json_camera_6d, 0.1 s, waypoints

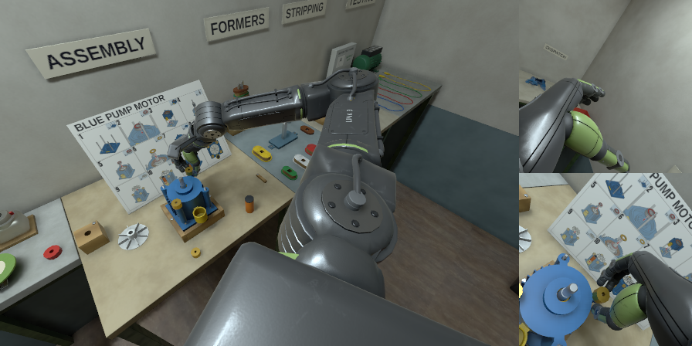R -204 -10 663, -1 69 72, -85 -38 36, 26, tips 16 26 124, 25 68 126, 7 67 125, -10 43 57, -22 42 52. L -516 161 -135, -75 -35 56, 66 -29 69, 96, tips 15 12 123, 21 -106 124, 4 -106 125, -13 -107 122, -28 -104 102. Base. Head -65 45. Camera 1429, 0 -70 -71
{"right": {"position": [-0.204, -0.010, 0.663], "rotation": [-0.521, 0.611, -0.596, -0.854, -0.381, 0.355], "gripper": 0.026, "thumb": [0.016, 0.026, 0.124], "index": [0.025, 0.068, 0.126], "middle": [0.007, 0.067, 0.125], "ring": [-0.010, 0.043, 0.057], "little": [-0.022, 0.042, 0.052]}, "left": {"position": [-0.516, 0.161, -0.135], "rotation": [0.078, -0.892, -0.446, 0.658, -0.290, 0.695], "gripper": 0.096, "thumb": [0.015, 0.012, 0.123], "index": [0.021, -0.106, 0.124], "middle": [0.004, -0.106, 0.125], "ring": [-0.013, -0.107, 0.122], "little": [-0.028, -0.104, 0.102]}, "base": [0.000, 0.000, 0.000], "head": [-1.131, 0.792]}

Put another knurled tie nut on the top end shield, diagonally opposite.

{"right": {"position": [-0.204, -0.011, 0.664], "rotation": [-0.133, 0.703, -0.699, -0.990, -0.134, 0.054], "gripper": 0.026, "thumb": [0.016, 0.027, 0.124], "index": [0.025, 0.069, 0.125], "middle": [0.008, 0.067, 0.125], "ring": [-0.010, 0.043, 0.057], "little": [-0.021, 0.041, 0.051]}, "left": {"position": [-0.516, 0.161, -0.135], "rotation": [0.078, -0.892, -0.446, 0.658, -0.290, 0.695], "gripper": 0.096, "thumb": [0.015, 0.012, 0.123], "index": [0.021, -0.106, 0.124], "middle": [0.004, -0.106, 0.125], "ring": [-0.013, -0.107, 0.122], "little": [-0.028, -0.104, 0.102]}, "base": [0.000, 0.001, 0.000], "head": [-1.123, 0.792]}
